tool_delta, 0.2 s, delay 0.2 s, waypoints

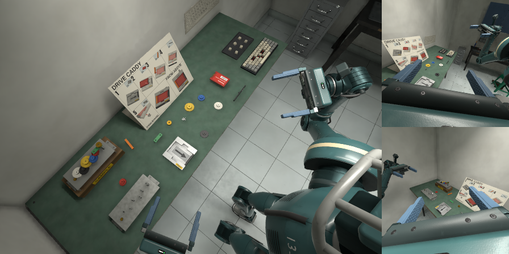R 263 501 323, -98 18 -13, -17 -28 94, 110. L -48 588 12, 32 13 94, 95 3 -32, 110. Base. Camera 961, -2 91 41, 100 2 0

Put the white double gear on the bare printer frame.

R500500500 L500500500 B509440483
